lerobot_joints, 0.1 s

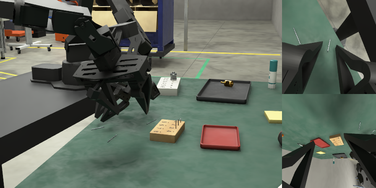R joints 42 37 63 16 52 -50, 493 -22 935, 21 48 -85, -98 12 -17, 66. L joints 35 26 102 42 59 68, 339 130 852, -32 -47 -82, -84 55 2, 30. Camera 820 -691 1162, -40 88 -26, 91 41 -1
{"right_j1.pos": 42.0, "right_j2.pos": 37.4, "right_j3.pos": 62.9, "right_j4.pos": 16.0, "right_j5.pos": 51.7, "right_j6.pos": -50.4, "right_grip.pos": 100, "left_j1.pos": 35.3, "left_j2.pos": 26.2, "left_j3.pos": 101.7, "left_j4.pos": 41.7, "left_j5.pos": 59.4, "left_j6.pos": 68.2, "left_grip.pos": 45}

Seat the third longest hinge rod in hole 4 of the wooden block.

{"right_j1.pos": 42.0, "right_j2.pos": 37.4, "right_j3.pos": 62.9, "right_j4.pos": 16.0, "right_j5.pos": 51.7, "right_j6.pos": -50.4, "right_grip.pos": 100, "left_j1.pos": 35.3, "left_j2.pos": 26.5, "left_j3.pos": 102.0, "left_j4.pos": 42.0, "left_j5.pos": 59.1, "left_j6.pos": 67.7, "left_grip.pos": 45}
